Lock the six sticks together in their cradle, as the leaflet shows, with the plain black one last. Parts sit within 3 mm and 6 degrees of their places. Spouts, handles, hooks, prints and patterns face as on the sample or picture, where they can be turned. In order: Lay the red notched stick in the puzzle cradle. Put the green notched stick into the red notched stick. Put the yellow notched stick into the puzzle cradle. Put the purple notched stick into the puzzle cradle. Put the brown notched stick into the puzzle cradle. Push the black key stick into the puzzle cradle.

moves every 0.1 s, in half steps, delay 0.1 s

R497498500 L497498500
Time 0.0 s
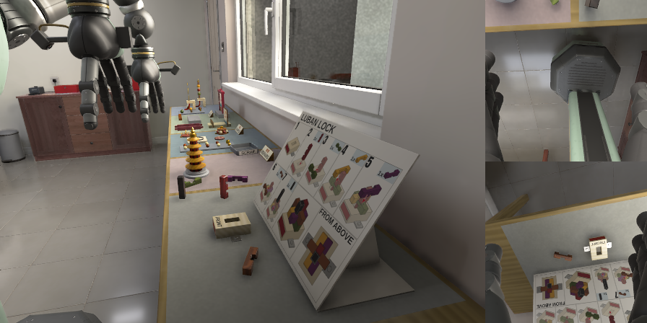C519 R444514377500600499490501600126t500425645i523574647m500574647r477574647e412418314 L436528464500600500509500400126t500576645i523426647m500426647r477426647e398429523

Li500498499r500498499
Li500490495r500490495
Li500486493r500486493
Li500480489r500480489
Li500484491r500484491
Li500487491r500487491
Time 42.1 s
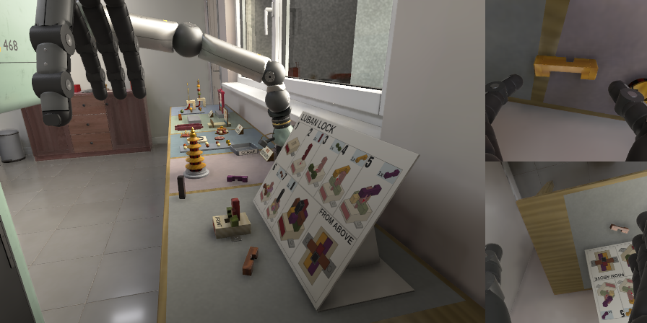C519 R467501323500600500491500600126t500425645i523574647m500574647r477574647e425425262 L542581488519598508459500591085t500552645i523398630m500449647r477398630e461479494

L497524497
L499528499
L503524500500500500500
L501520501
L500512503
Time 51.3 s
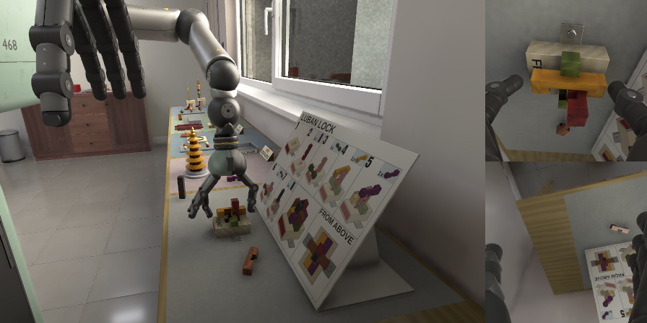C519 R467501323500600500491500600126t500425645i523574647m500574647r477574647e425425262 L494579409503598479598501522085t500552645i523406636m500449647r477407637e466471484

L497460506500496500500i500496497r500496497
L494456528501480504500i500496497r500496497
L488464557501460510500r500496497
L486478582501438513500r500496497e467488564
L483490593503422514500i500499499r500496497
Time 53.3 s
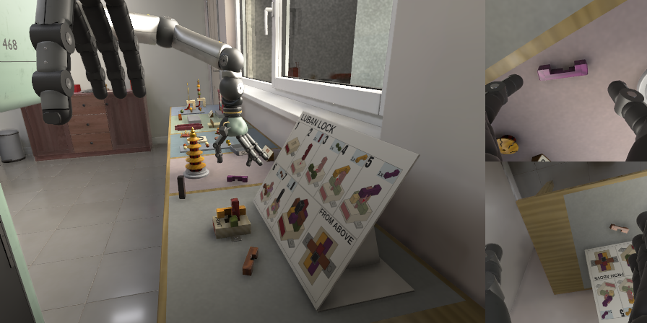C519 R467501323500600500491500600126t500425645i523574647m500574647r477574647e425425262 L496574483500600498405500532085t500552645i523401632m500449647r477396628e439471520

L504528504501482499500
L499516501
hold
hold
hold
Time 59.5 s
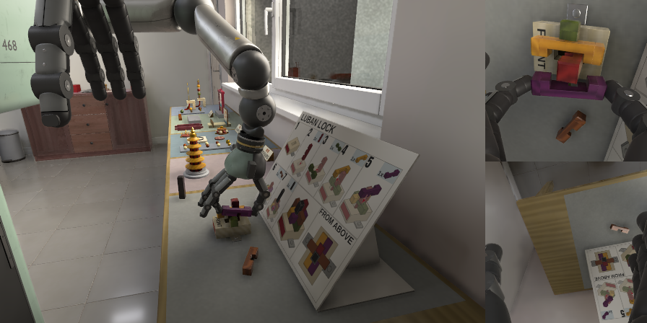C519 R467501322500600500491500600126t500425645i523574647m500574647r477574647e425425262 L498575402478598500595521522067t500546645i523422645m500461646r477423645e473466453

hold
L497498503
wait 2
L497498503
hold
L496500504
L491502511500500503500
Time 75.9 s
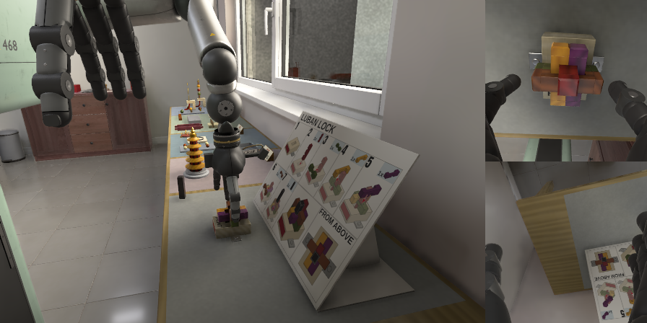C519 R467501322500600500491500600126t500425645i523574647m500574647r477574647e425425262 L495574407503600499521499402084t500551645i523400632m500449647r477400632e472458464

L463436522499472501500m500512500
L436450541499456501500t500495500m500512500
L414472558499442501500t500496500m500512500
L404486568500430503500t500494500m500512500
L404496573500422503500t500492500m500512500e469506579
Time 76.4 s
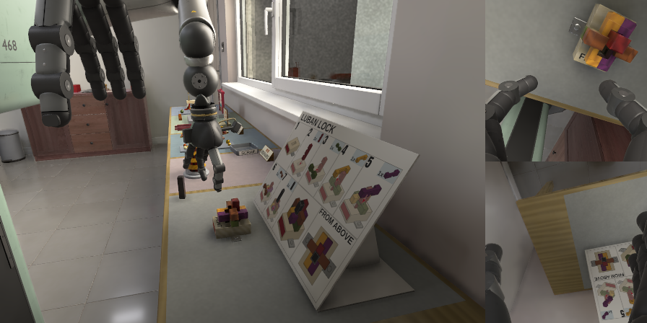C519 R467501323500600500491500600126t500425645i523574647m500574647r477574647e425425262 L480562418502600499557498418059t500542645i523397629m500465647r477398629e467451478

L409498582500420503500t500490500m500506500e460506582
L419498592500422503500t500488500m500505500e447508595
L440500596501430501500t500488500m500504500e440508593
L457502596501438501500t500499500i500501500m500505499r500501500e432508590
L470508583501452501500t500496499i500503503m500511498r500504504
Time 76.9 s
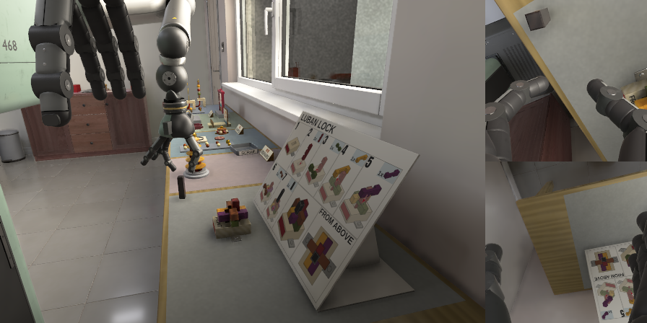C519 R467501323500600500491500600126t500425645i523574647m500574647r477574647e425425262 L460562442501600500597499474035t500529645i523397629m500476647r477398629e455453503

L480516565501466501500t500498500i500500499m500501500r500499500e443526565
L487520538500480500500t500498500i500499499m500500501e463534539
L493522518500490500500t500495499i500501501m500503499r500501501e484530516
L497514506t500498500i500498498m500497500r500500499e499518501
L499504501t500498500i500496496
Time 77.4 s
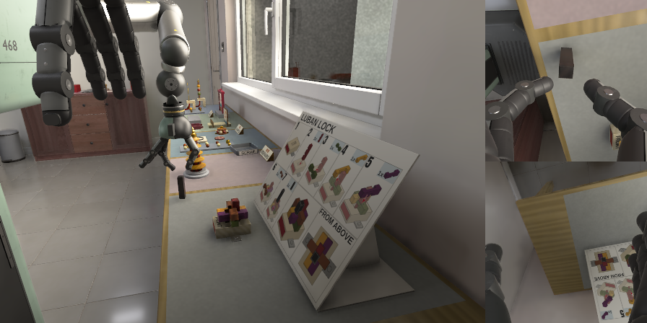C519 R467501323500600500491500600126t500425645i523574647m500574647r477574647e425425262 L456567455500600500600500498027t500526644i523401632m500481646r477399631e442459517

Li500497497m500496501
Li500496496r500496496
Lr500496496
Lr500496496
L500498497
hold
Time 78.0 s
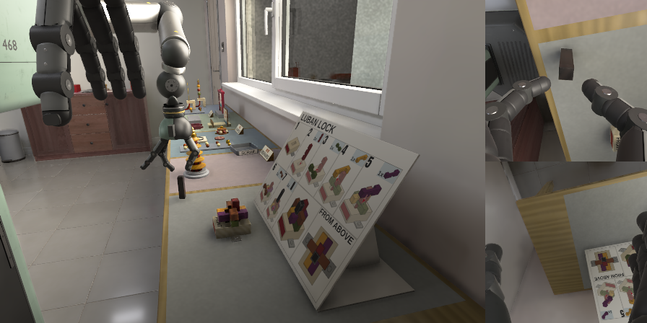C519 R467501323500600500491500600126t500425645i523574647m500574647r477574647e425425262 L456567455500600500600500497030t500525645i523400632m500477647r477402633e442460518

L499500499
L499500499r500496496
hold
hold
L496512501
L496526501500498500500r500496496
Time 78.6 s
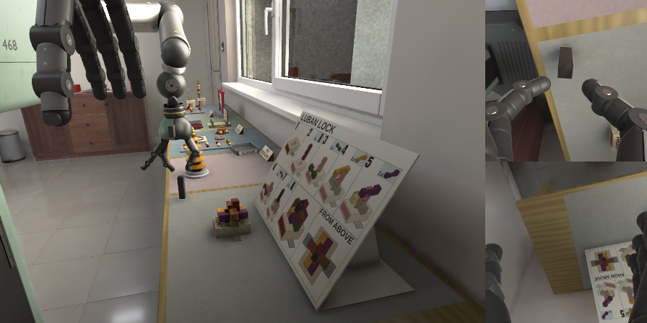C519 R467501323500600500491500600126t500425645i523574647m500574647r477574647e425425262 L456567454500600500600500497030t500525645i523400632m500477647r477402633e442460517

L496530501
L497526500
L497522500
L499514501r500496496
L497506500
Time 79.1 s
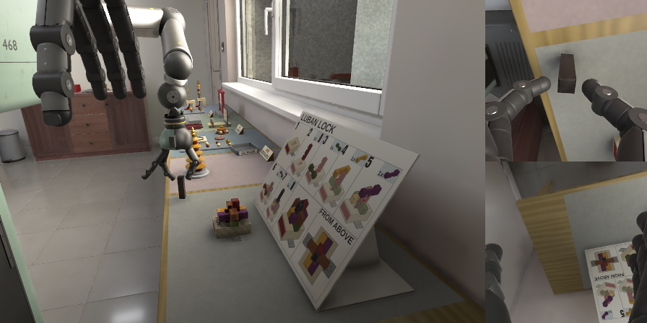C519 R467501323500600500491500600126t500425645i523574647m500574647r477574647e425425262 L456574454500600500600500498030t500525645i523400632m500477647r477402633e443465517

hold
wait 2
Lt500497500i500497497m500503500r500495495
Lt500496500m500505500
Lt500496500
Lt500496500i500497497m500505500
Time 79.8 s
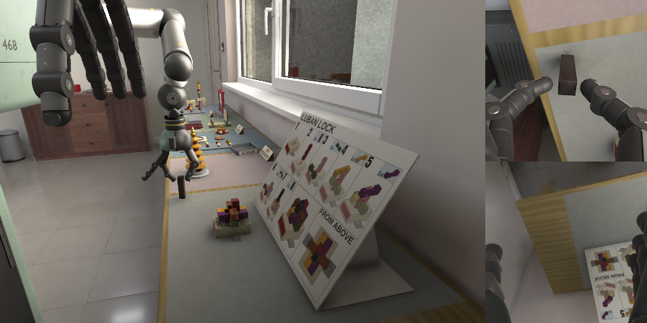C519 R467501323500600500491500600126t500425645i523574647m500574647r477574647e425425262 L456575454500600500600500498025t500523645i523400632m500480647r477402633e443465516

Lt500496500m500505500
Lt500496500m500505500
Lt500496500m500505500
Lt500496500m500505500
Lt500497499i500497497m500507497
Lt500488495i500499499m500521490r500498498
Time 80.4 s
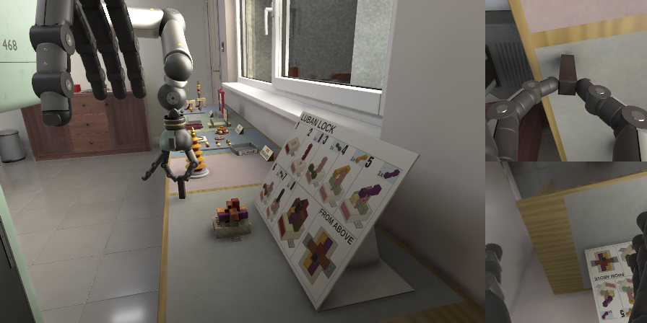C519 R467501323500600500491500600126t500425645i523574647m500574647r477574647e425425262 L456575454500600500600500498015t500518645i523401632m500486647r477402633e443465516

Lt500479490i500502502m500532481r500501501
Lt500476488i500505504m500534479r500504503
Lt500476488i500506504m500534479r500505504
Li500506504r500505504
Lt500477489i500505504r500505504
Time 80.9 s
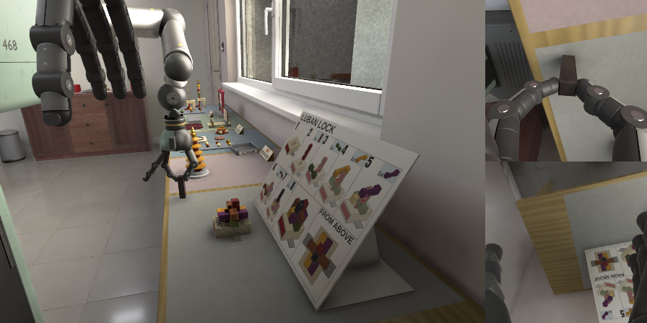C519 R467501323500600500491500600126t500425645i523574647m500574647r477574647e425425262 L456575454500600500600500498011t500516644i523406636m500488646r477406636e443465516

Li500507504
hold
hold
L507484490500488500500i500505502
L518468476500474500500i500505503
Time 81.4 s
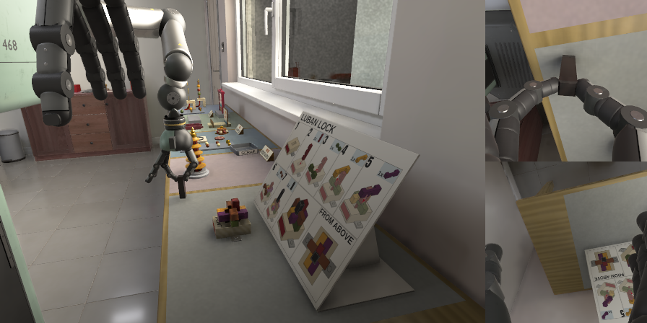C519 R467501323500600500491500600126t500425645i523574647m500574647r477574647e425425262 L456575454500600500600500498011t500516644i523415642m500488646r477412641e443465516

L531460458500456500500i500506503
L541460442500440500500
L548460432500426500500e553480439
L551460427500416500500e551480438
L553462425499410499500e545486438
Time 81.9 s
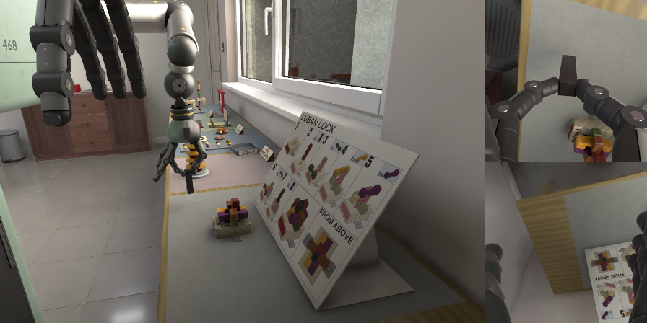C519 R467501323500600500491500600126t500425645i523574647m500574647r477574647e425425262 L465565441500600500590500543011t500516644i523421645m500488646r477413641e453461506

L551464429499408499500e540490441
L554464427497406500500e538486431
L553466425497408500500e536472425
L555468422497412500500e533474420
L555472425497422500500e526468424
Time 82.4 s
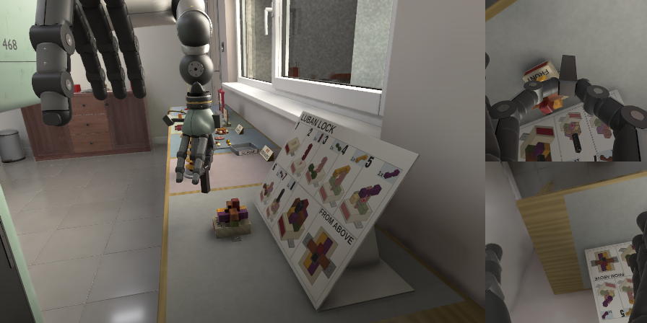C519 R467501323500600500491500600126t500425645i523574647m500574647r477574647e425425262 L480555420501600498525502597010t500516644i523422645m500488646r477413641e464455488

L544490439497444500500e520484435
L530508459499464499500
L514522480499482499500
L503526497
L497518503500500500500
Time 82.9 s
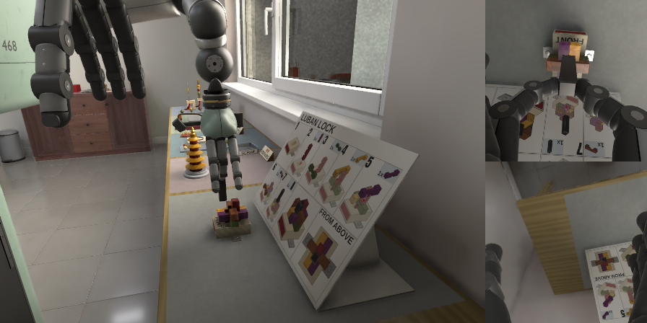C519 R467501322500600500492500600126t500425645i523574647m500574647r477574647e425425262 L490554405501600498478503598010t500516644i523422645m500488646r477413641e470453473

hold
hold
hold
hold
hold
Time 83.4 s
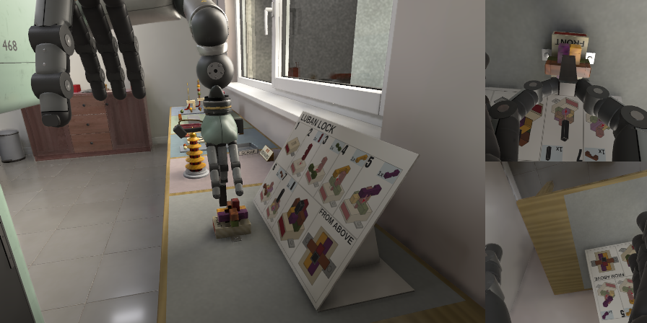C519 R467501322500600500491500600126t500425645i523574647m500574647r477574647e425425262 L490557405501600498478503598010t500516644i523422645m500488646r477413641e470455472

L497498503
L496498504
hold
hold
hold
L506500503
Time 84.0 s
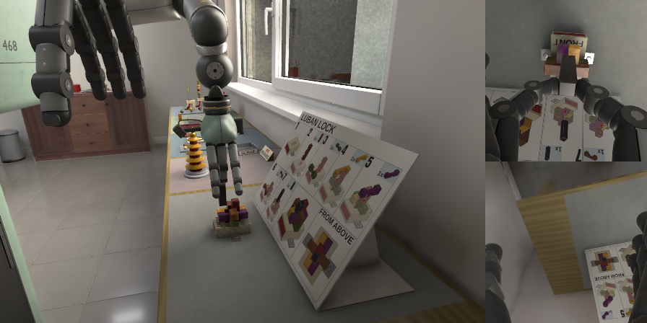C519 R467501322500600500491500600126t500425645i523574647m500574647r477574647e425425262 L490557406501600498478503598010t500516644i523422645m500488646r477413641e470455473

L510504504500500497500
L510504504
L507502504
L503504503
L500508503
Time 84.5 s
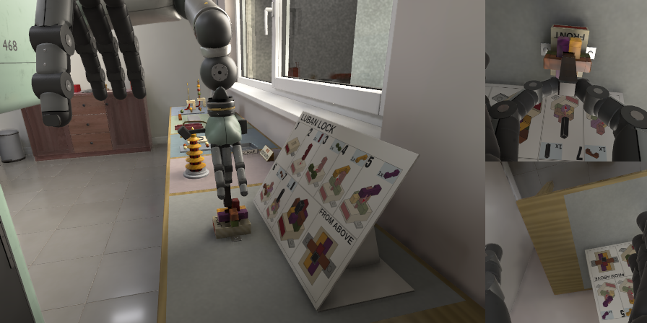C519 R467501323500600500491500600126t500425645i523574647m500574647r477574647e425425262 L493558406502600498478503598010t500516644i523422645m500488646r477413641e470456472

L500510503
L499510501
L499510501
L499512501
L499516501499498501500
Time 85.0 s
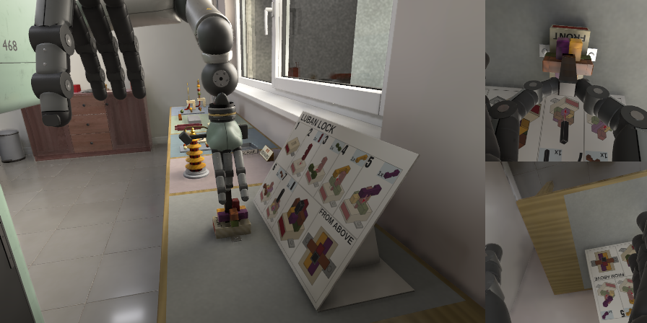C519 R467501322500600500491500600126t500425645i523574647m500574647r477574647e425425262 L493561407502600498478503598010t500516644i523422645m500488646r477413641e470458472

L500516503
L500510503500500503500
hold
hold
hold
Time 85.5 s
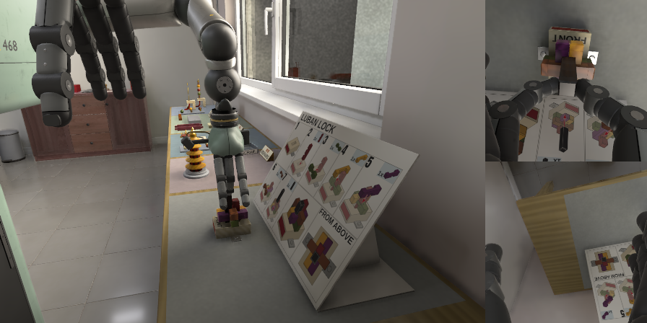C519 R467501322500600500491500600126t500425645i523574647m500574647r477574647e425425262 L493564407500600498478502597010t500516644i523422645m500488646r477413641e471460471

L499508501
L499516501
L497522503
L497526503
L497526503e503510494
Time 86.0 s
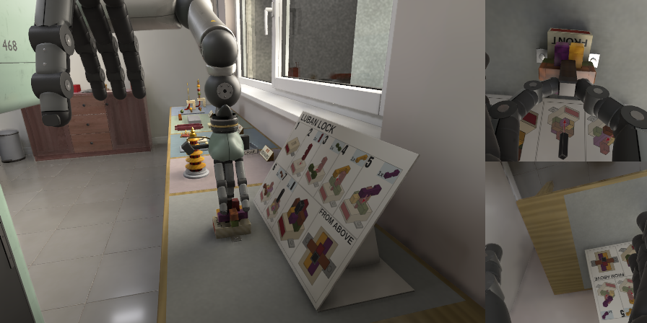C519 R467501322500600500491500600126t500425645i523574647m500574647r477574647e425425262 L493567407500600498478502597010t500516644i523422645m500488646r477413641e471462471

L499522501
L497518500
L496514501
L499506501
L499502501
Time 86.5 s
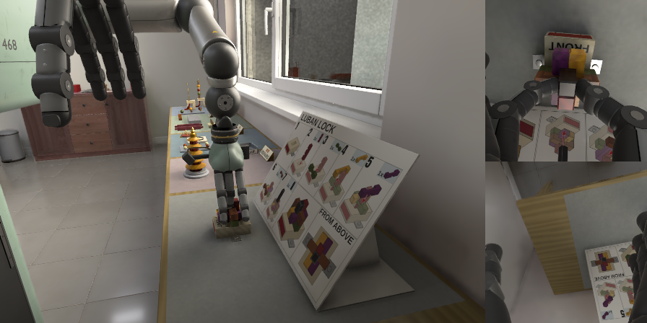C519 R467501322500600500491500600126t500425645i523574647m500574647r477574647e425425262 L493572407500600498478502597010t500516644i523422645m500488646r477413641e471464470

hold
hold
L499502501
L499504501
L497506500
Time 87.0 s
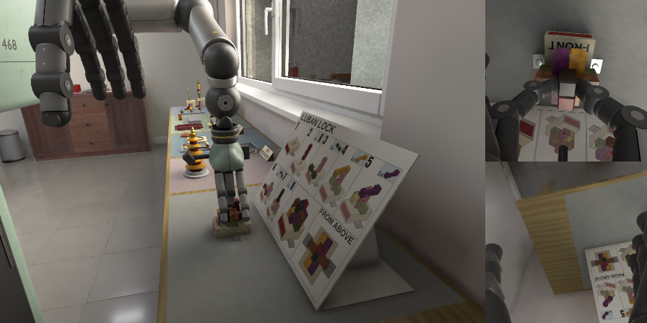C519 R467501322500600500491500600126t500425645i523574647m500574647r477574647e425425262 L493572407501600498478502597010t500516644i523422645m500488646r477413641e471465470

hold
hold
L499504501t500483492m500526486r500499499
L499502501t500494498m500510497
L497500503t500501500m500500501r500499500
Lm500499500r500498499
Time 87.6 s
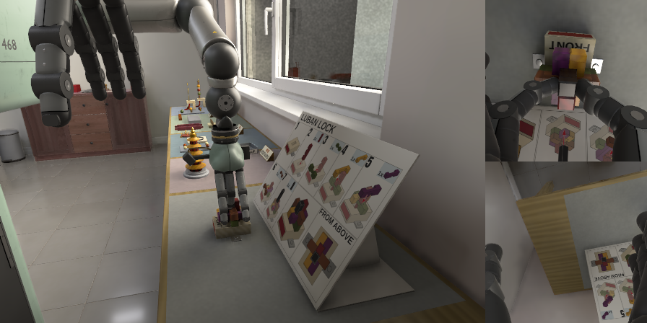C519 R467501323500600500491500600126t500425645i523574647m500574647r477574647e425425262 L493573407500600498478502597011t500517644i523422645m500487646r477414642e471465470

L499500501t500501500
Lm500500499
Lt500503500m500498499
Lt500507500i500492496m500492499r500495497
Lt500509501i500486492m500490500r500493495
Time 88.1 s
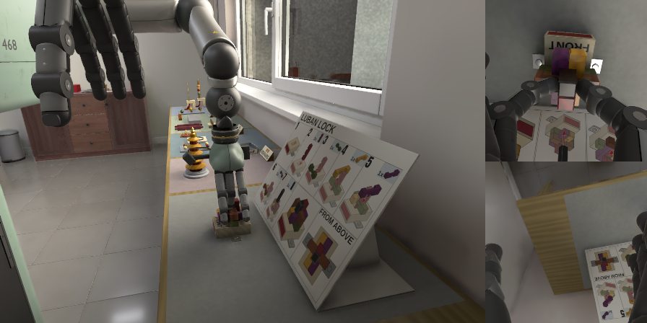C519 R467501322500600500491500600126t500425645i523574647m500574647r477574647e425425262 L493573407500600498478502597016t500519644i523422645m500485646r477412641e471465470

Lt500510501i500481488m500493501r500488491
Lt500509501i500487491m500497501r500490492
Lt500507501i500489492r500494495
Lt500506501i500493494r500495496
Lt500497499i500496497m500507498
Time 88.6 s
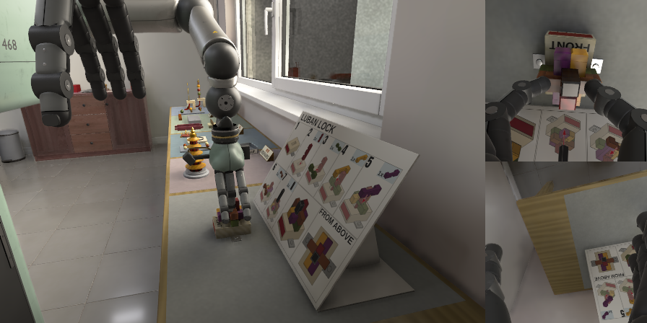C519 R467501322500600500491500600126t500425645i523574647m500574647r477574647e425425262 L493572407500600498478502597034t500528645i523401632m500477646r477402633e471465470

L497496503t500494499i500501500m500509498r500499499
L497480503t500499500i500500501m500501499
L497460500t500510501i500499499m500485502r500499499
L490442501t500518501i500497498m500475502r500497498
L477434503t500517500m500478501
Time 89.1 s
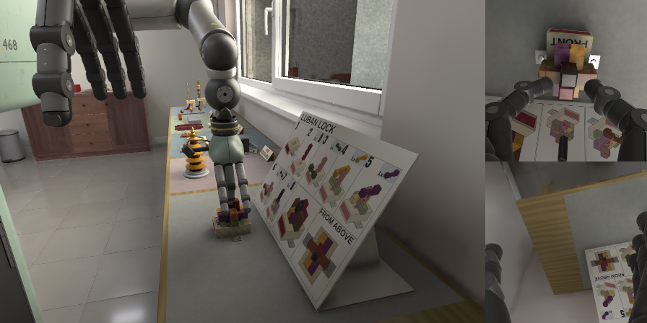C519 R467501323500600500491500600126t500425645i523574647m500574647r477574647e425425262 L493567407500600498478502597037t500530645i523399630m500475646r477400631e471462471

L459434504t500512500i500499499
L442438504t500506500e489458517
L441454505503500500500r500498498
L445466504i500497498r500498498
L458476503i500497498e496482504
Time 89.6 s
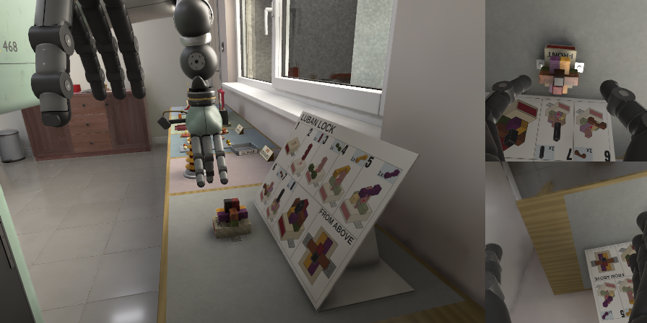C519 R467501323500600500491500600126t500425645i523574647m500574647r477574647e425426262 L481551408501600499478502598068t500544645i523400632m500458646r477399631e468452476

L473484504e496480501
L486492503e499490499
Le500496497
Li500499499
hold
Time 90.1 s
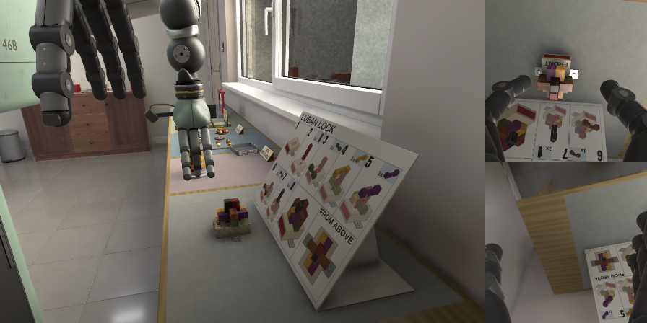C519 R467501323500600500491500600126t500425645i523574647m500574647r477574647e425425262 L476549408501600499478501598069t500544645i523399630m500458646r477399631e468448476

hold
hold
Li500498498
hold
hold
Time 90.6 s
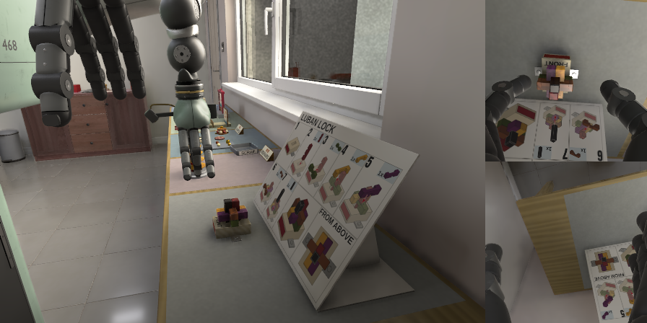C519 R467501323500600500491500600126t500425645i523574647m500574647r477574647e425425262 L476549408501600499478501598069t500544645i523399631m500458646r477399631e468448476

hold
hold
hold
hold
hold
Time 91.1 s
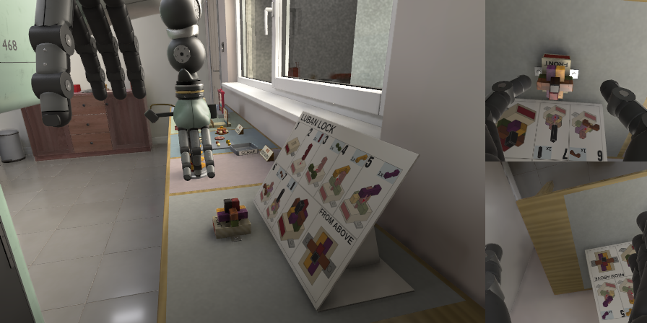C519 R467501322500600500491500600126t500425645i523574647m500574647r477574647e425425262 L476549408501600499478501598069t500544645i523399631m500458646r477399631e468448476

done
